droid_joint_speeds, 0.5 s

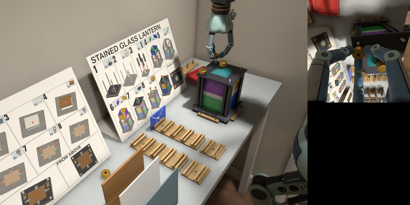R joints 15 4 114 3 52 -151, 373 -99 982, 0 0 -100, -71 71 0, 21, tips 0 -19 146, 16 9 146, -16 8 147. Torso joints 216. Base. Camera 158 774 1396, 39 -71 -58, -89 -46 -3

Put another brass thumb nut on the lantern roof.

[0.03, 0.05, 0.04, 0.01, -0.09, -0.04, 0.96, 0.000, 0.000, 0.000, 0.000, 0.000, 0.000, 0.000, 0.000, 0.000, 0.000, 0.000, 0.000, 0.000]
